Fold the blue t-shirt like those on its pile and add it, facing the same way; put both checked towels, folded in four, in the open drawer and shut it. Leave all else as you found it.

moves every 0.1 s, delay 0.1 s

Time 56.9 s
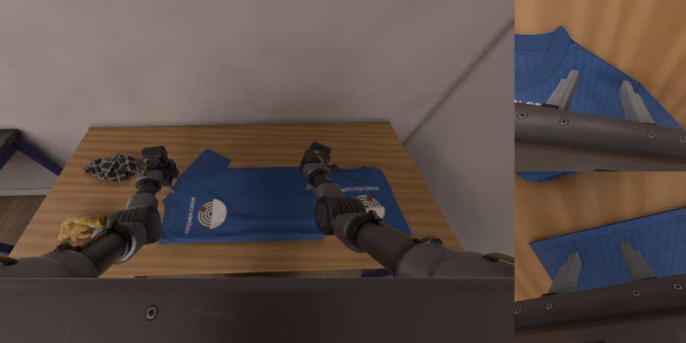C555 R557699368500600500502500400060e551620298 L403698365500600500498500600061e420625292 E500556

hold
R501500500
hold
hold
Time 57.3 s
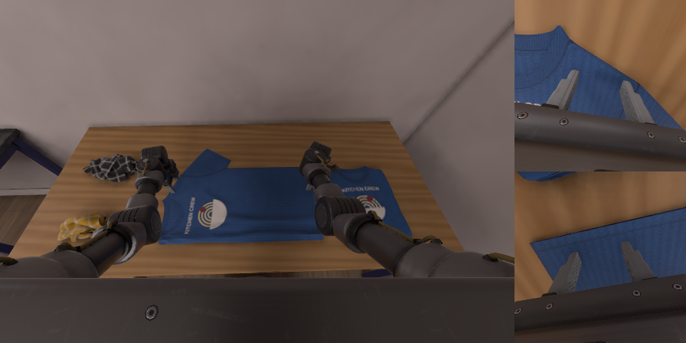C556 R557699368500600500502500400060e551620297 L403699365500600500498500600061e420625291 E500556

L500500500
R500502500 L501502501
R501506501 L505506501
R501508500 L507508500
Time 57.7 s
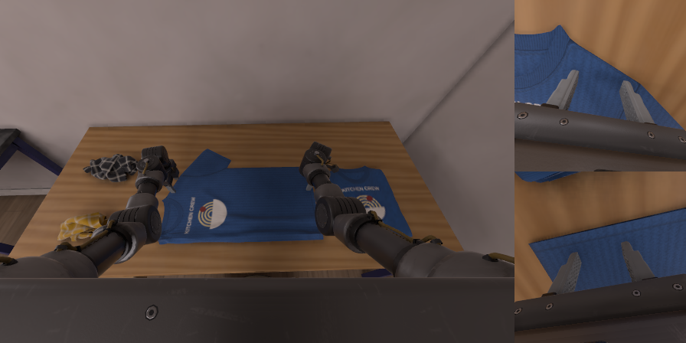C556 R557700368500600500502500400060e551620297 L404700365500600500498500600061e421624291 E500556

R501508499 L506508499
R501508500 L504508499
R500507500 L502507500
R500507500 L500506500
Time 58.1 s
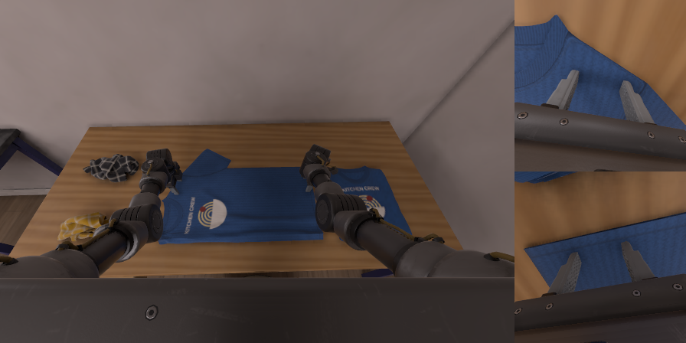C556 R557703368500600500502500400060e552619299 L406704365500600500498500600061e422624292 E500556

R500506500 L499505500
R500503500 L500504500500500500497
R500502499
hold
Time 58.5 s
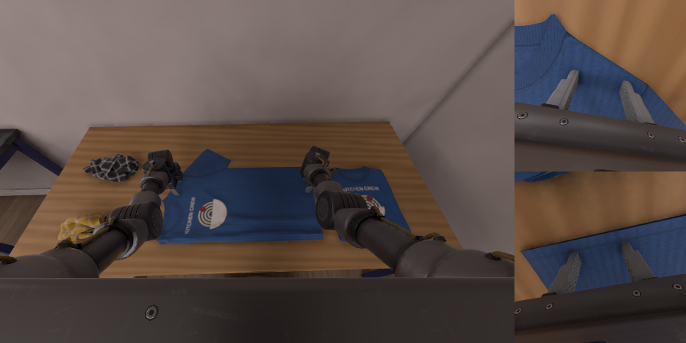C556 R557705368500600500502500400060e552618300 L406705365500600500498500600058e421623294 E500556

R500502500500500500494 L500502500500500500496
hold
L500502500
hold
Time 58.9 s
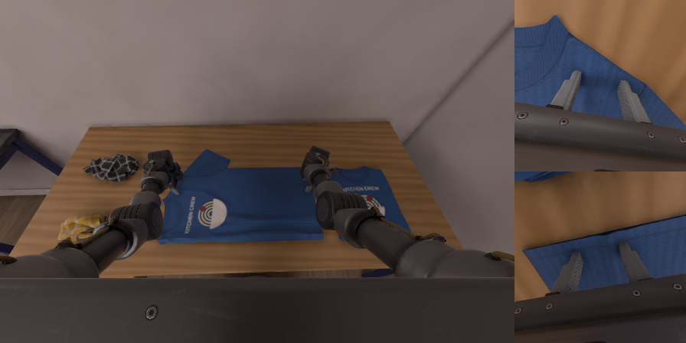C556 R557705368500600500502500400054e552618300 L406705365500600500498500600054e421623294 E500556

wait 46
R500502500499500500493 L500502500500500500494
hold
R500502500500500500500 L500502500500500500494
hold
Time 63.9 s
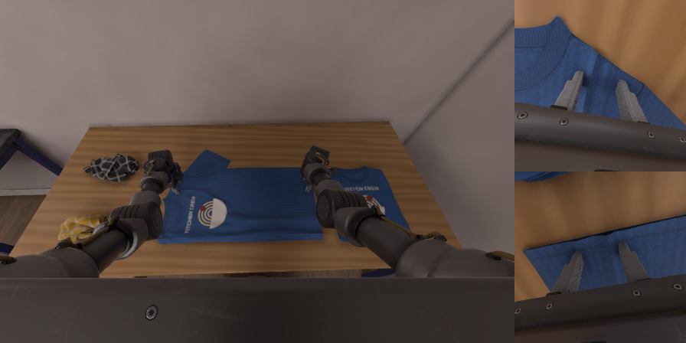C556 R557705368500600500502500400048e552618300 L406705365500600500498500600048e421623294 E500556

R500502499
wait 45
R500502499500500500494 L500502500500500500493
hold
hold
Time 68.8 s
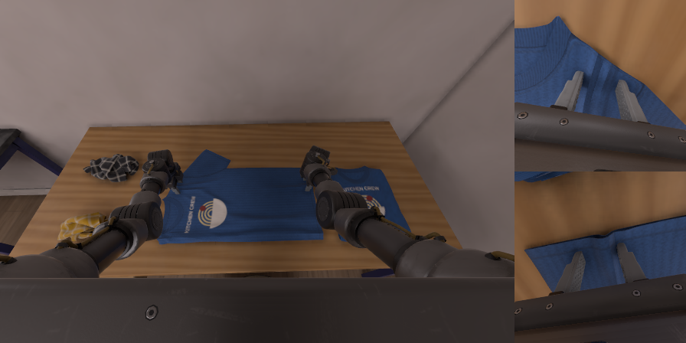C556 R557705368500600500502500400042e552618300 L406705365500600500498500600041e421623294 E500556

hold
R500502500499500500494 L500502500500500500494
hold
R500502500500500500500
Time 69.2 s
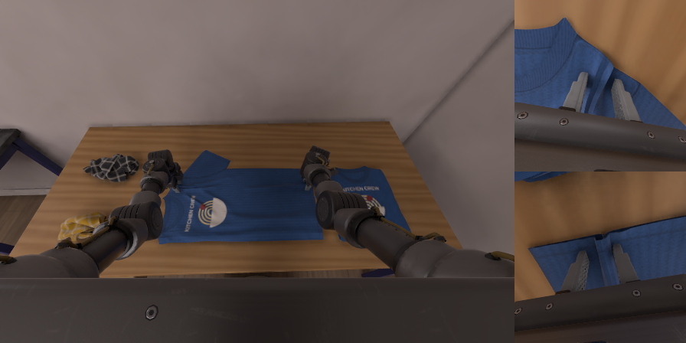C556 R557705368500600500502500400036e552618300 L406705365500600500498500600036e421623294 E500556

R500502499500500500494 L500502500500500500494
hold
R500502500500500500494 L500502500500500500494
hold
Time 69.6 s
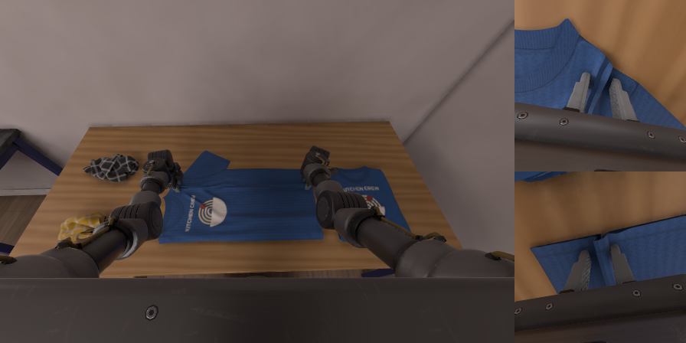C556 R557705368500600500502500400025e552618300 L406705365500600500498500600024e421623294 E500556

hold
R500502499500500500494 L500502500499500500494
hold
hold
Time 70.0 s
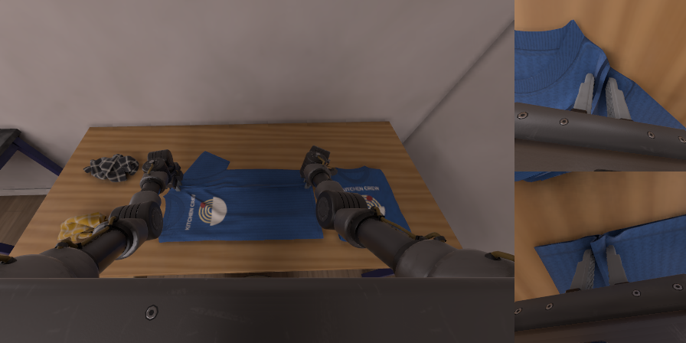C556 R557705368500600501502501400019e552618299 L406705365500600500498500600018e421623294 E500556

hold
R500501500499500500493 L499501500500500500493
hold
L500502499
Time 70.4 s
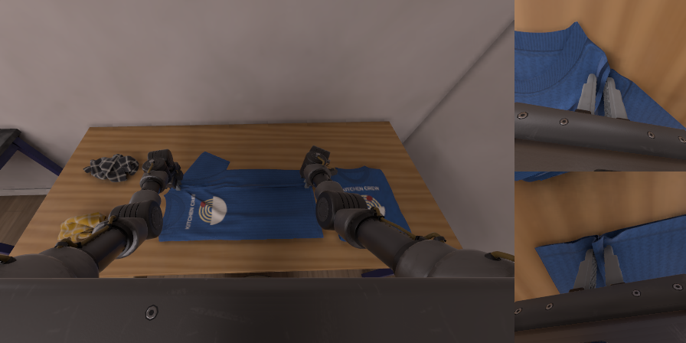C556 R557705368500600500502500400012e552618300 L406705365500600500498500600012e421623294 E500556

hold
hold
R501501500500500500496 L500502500500500500496
hold
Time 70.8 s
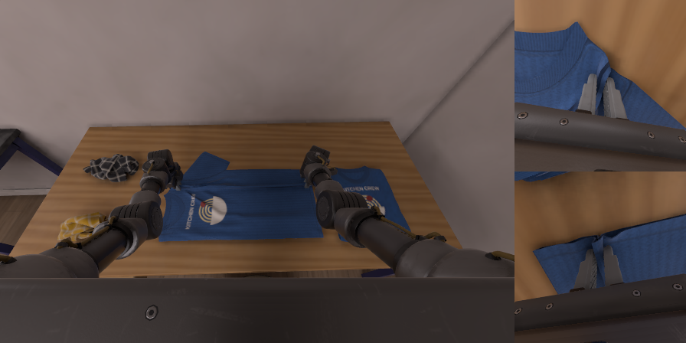C556 R557705368500600500502500400007e552618300 L406705365500600500498500600007e421623294 E500556

hold
R500501500500500500495
hold
hold
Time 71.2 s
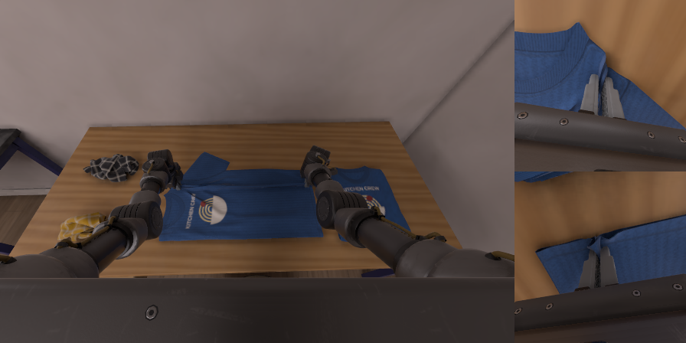C556 R557705368500600500502500400003e552618300 L406705365500600500498500600007e421623294 E500556

hold
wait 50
R501491497504501499500 L499491497504500502500
R502480494508501498500 L499480494507499503500
R501475491509500498500 L499475490509499504500
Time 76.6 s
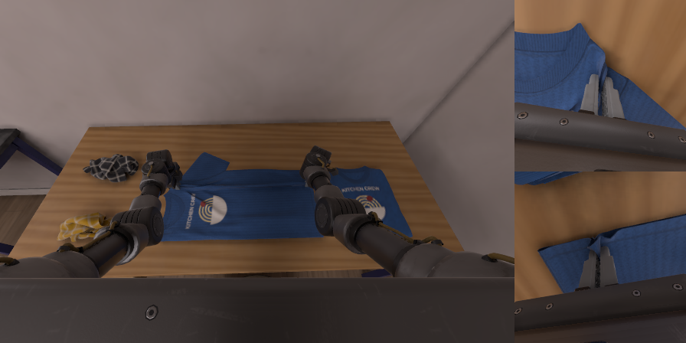C556 R558699366501600507502507400003e550624291 L406699363497600507497493600007e423628286 E500556

R500474490509500498500 L500474490509500504500
R501474491511500499500 L501474490510500504500
R501475492512500499500 L500474492511500504500
R501474491513500499500 L500474491512500505500
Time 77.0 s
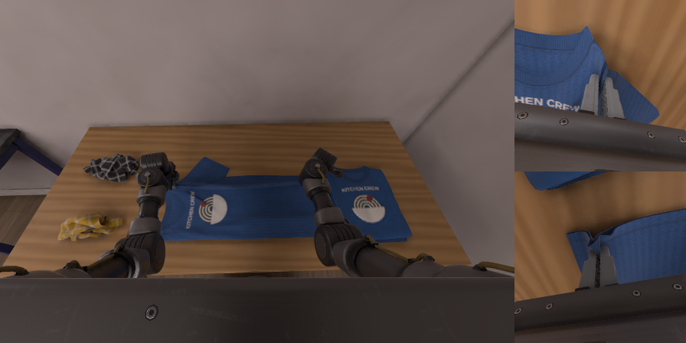C556 R558689363503598521502521402003e551632278 L406689360492598520498480598007e424635272 E500556

R500473490513501499500 L500474490512500505500
R500473488513501499500 L501474488512500504500
R500474488513500499500 L501474488512499504500
R501475487513500500500e507510468 L500474487512499504500
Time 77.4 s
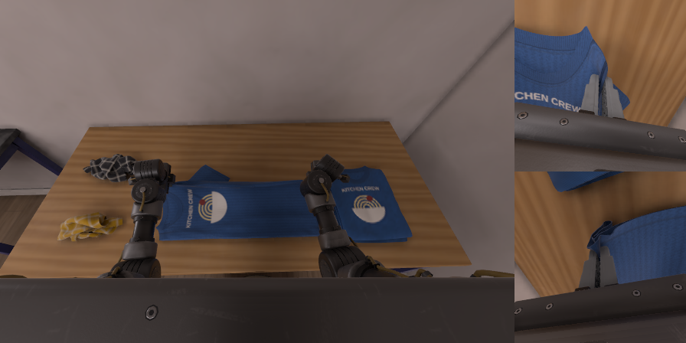C556 R558676357504591542502542409003e554638265 L406676354484591540500460592007e422640258 E500556

R501474486513500500500e506509467 L499474485512500505500
R501473482514500500500e498508463 L500474482513500505500
R500473478515501500500e487506458 L500474479513499504500
R500476478513501500500e482503457 L500476479512499504500
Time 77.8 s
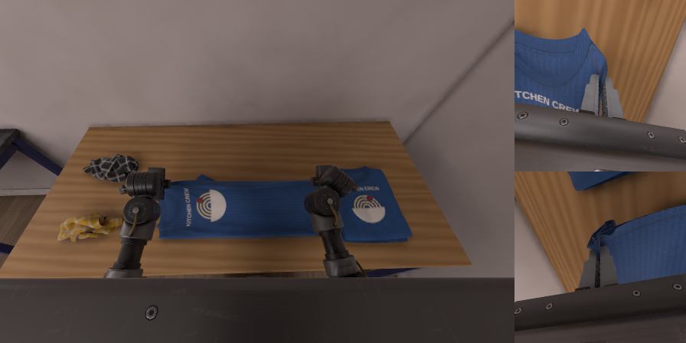C556 R558666350504581558501558418003e553641248 L406666347479581554502445584007e410640243 E500556

R500479479511500500500e483500458 L501479480511500504500
R501482481510500500500e491500459 L501482482510501503500
R501485483510500501500e497500460 L501486482509500503500
R501487484510500501500e501499462 L501488483508499503500e478487509
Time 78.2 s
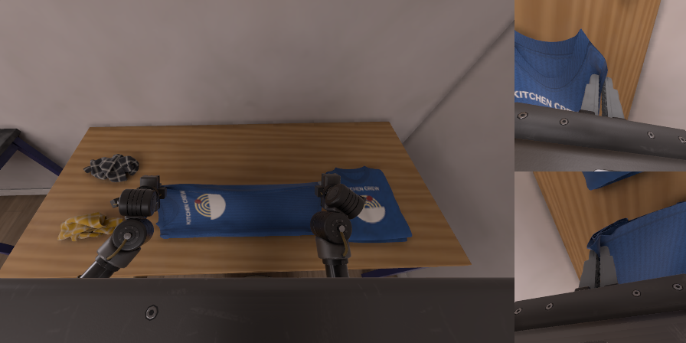C556 R559658341504571570501570429003e549641231 L407658339476571566505433574007e383628241 E500556

R501489484509500501500e506497465 L499489482508499503500e506504491
R501488481509500501500e512497466 L500489481507499504500e523514477
R500487477508500500500e515495464 L499489478506499504500e534518467
R500488475508500500500e515494464 L499489475506499504495e536516460
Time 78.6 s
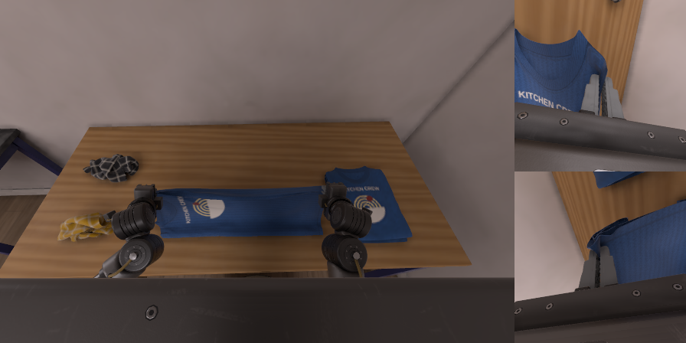C556 R558653333503562578500578438003e553640216 L407653330472562573508426566006e390632232 E500556

R501489475507500501500e515492463 L500489475506498504500e531510459
R501490476507500501500e514489464 L500490476506498505500e526505461
R501491477507500500500e514488466 L500491477506498505500e521500461
R500493478507500500500e514487467 L500492478507499504500e514496463
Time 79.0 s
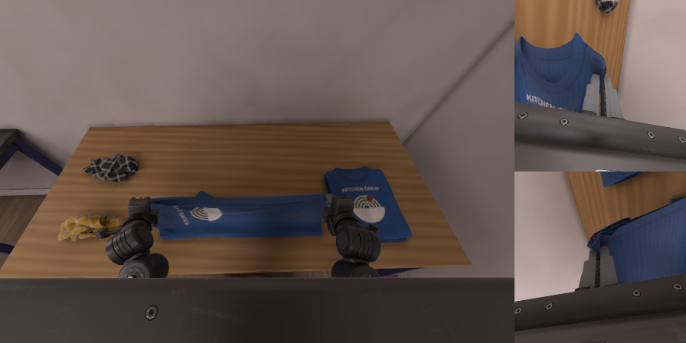C556 R559648322503553584499584446003e558635200 L407649319467554578511421560005e401634215 E500556

R500495479507500501500e513486468 L500494479507499504500
R500497484506500501500e509488475 L500497484505499503500
R500498493e505494488 L500499493
Re501499497
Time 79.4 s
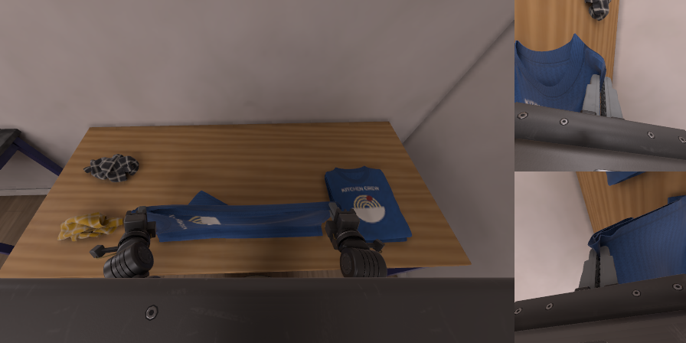C556 R559647316502547588499588453003e562631191 L407647313464547581514417554004e402632206 E500556

R501501502
hold
hold
hold
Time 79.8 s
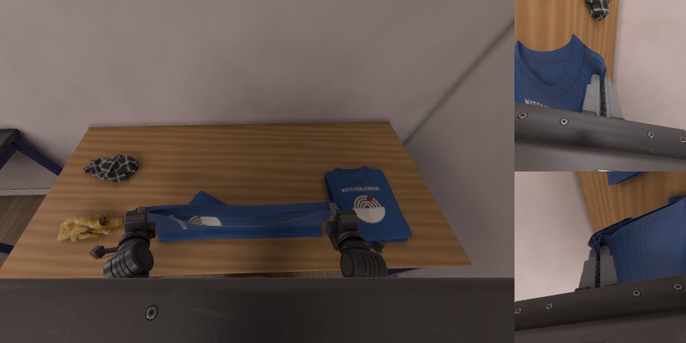C556 R559647316502547588499588453003e563631190 L407647312464547581514417554004e402632205 E500556

R501500498 L500500499
hold
L500500500
hold
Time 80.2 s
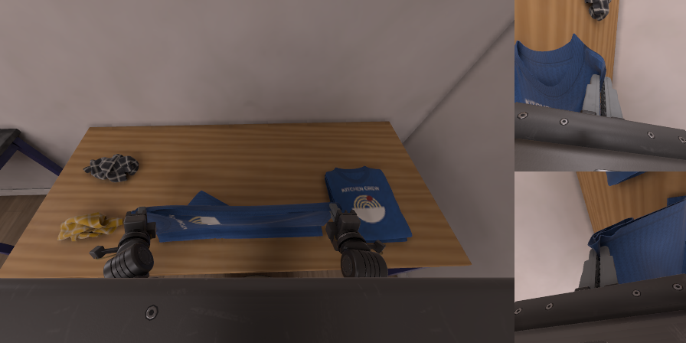C556 R559647315502547588499588453003e563630190 L407647312464547581514417554004e402632205 E500556

hold
hold
hold
hold
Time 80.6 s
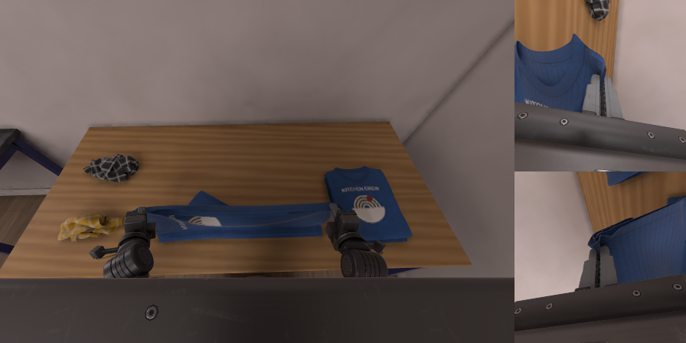C556 R559647315502547588499588453003e563631190 L407647312464547581514417554004e402632205 E500556

hold
hold
R500509509496500499500 L500509509497500498500
R500519518492500499500 L499519518493501496500
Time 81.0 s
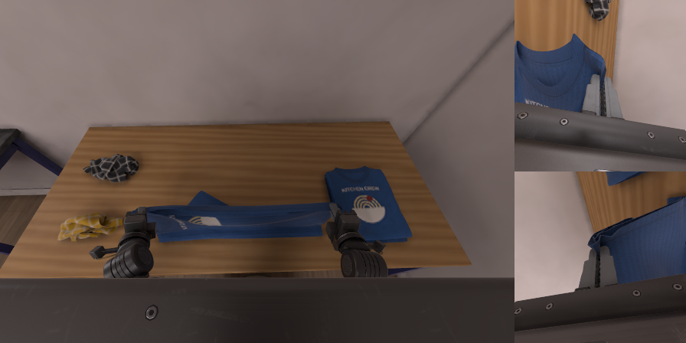C555 R559650318502550586499586450003e562632193 L407650315466550579512419557004e402632208 E500556

R499522523491500499500 L499522523491501496500
R499522524490500500500 L499522523491501496500
R500522522490500500500 L499522521491501496500
R500521520490500499500 L500521520492501495500
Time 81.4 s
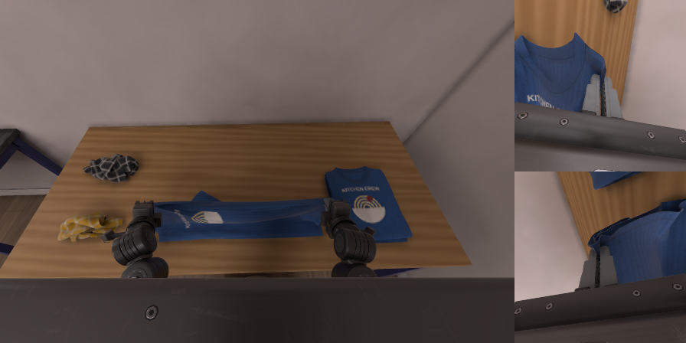C556 R559660328503563578500578437003e560638207 L407660325470562572508426567004e398634219 E500556

R500521519490500499500 L500520520492501495500
R500521520490500499500 L500520521491501495500
R500521521489501499500 L500521521489501495500
R499520520487500499500 L500520520488500496500
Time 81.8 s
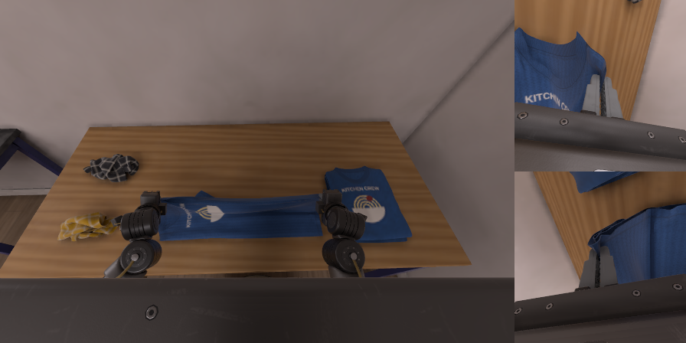C556 R559669337504574567501567426003e555641222 L406669334475574562504437577004e390632230 E500556

R500521519486500499500 L500520520488500496500
R501521519487500499500 L501520519488501496500
R501520520487500499500 L501520517487501496500
R501520520487500499500 L501519518487500496500
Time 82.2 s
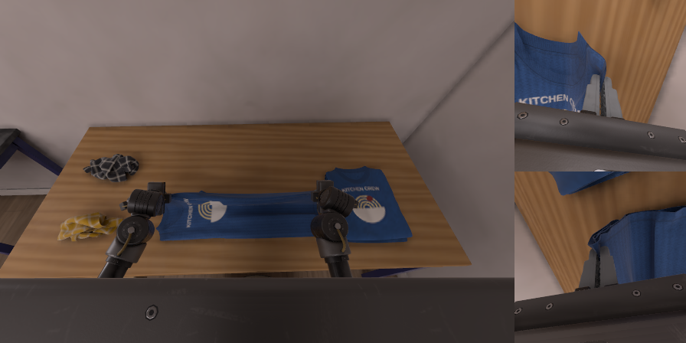C556 R558677345505585553502553415003e556642241 L406677342479584549502450587004e407639238 E500556

R501520520486500500500 L500520520487500496500
R500519519486501500500 L499520520488500496500
R499519520488500500500 L499520520489500495500
R499520520489499500500 L500520520489501495500
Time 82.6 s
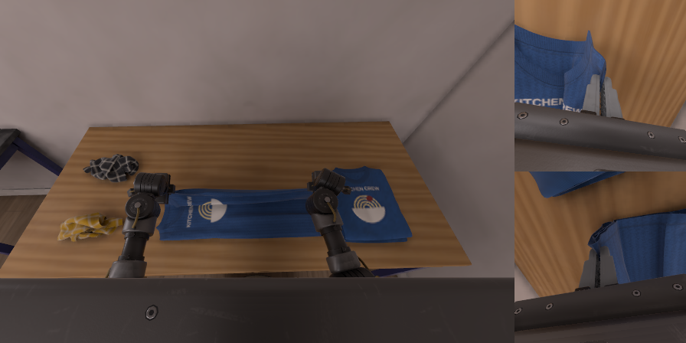C556 R558686353505593535501535406003e558640259 L406686350485593533499467594004e419640255 E500556

R500520520489499501500 L501520520490501496500
R500520520489500501500 L500519520490500496500
R499518519490500502500 L499518519490500496500
R500516517490500501500 L499516518491501496500
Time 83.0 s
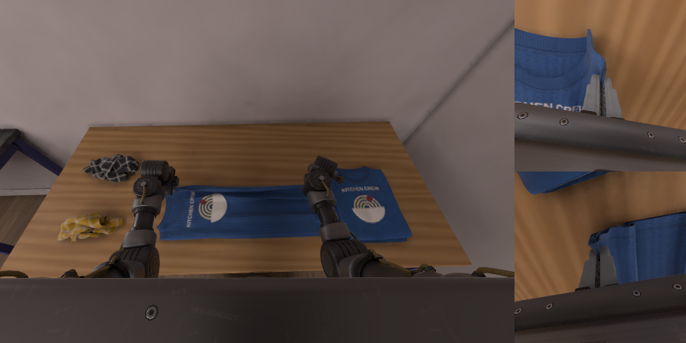C556 R558695362503598519501519402003e554633276 L406695359492598518498482598004e421635272 E500556

R500513516491499501500 L499513516492500496500
R500510515493500501500 L500510514494500497500
R500509513494500501500 L500508513494500498500
R500508512494500501500 L500508513494500498500
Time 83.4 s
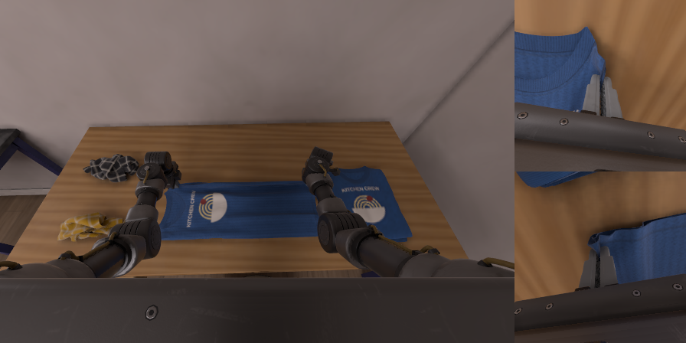C556 R558700369501600508502508400003e553625292 L406700366497600507498493600004e420627287 E500556

R501506511494500501500 L499506512495500498500
R500504510495500501500 L499504509495500498500
R500502505497500501500 L500502505
L500500501499500499500
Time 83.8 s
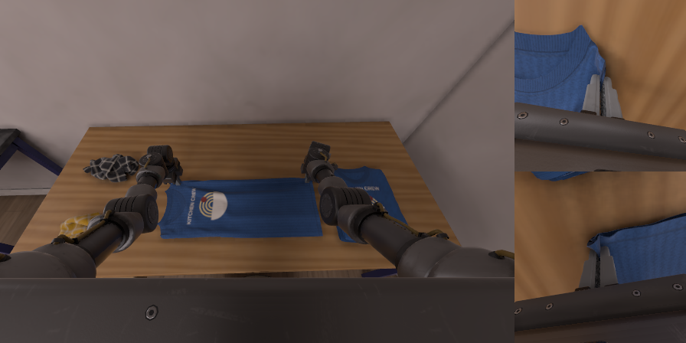C556 R558702373500600500502500400003e554615302 L406702370499600500498500600004e419618298 E500556

hold
hold
hold
hold
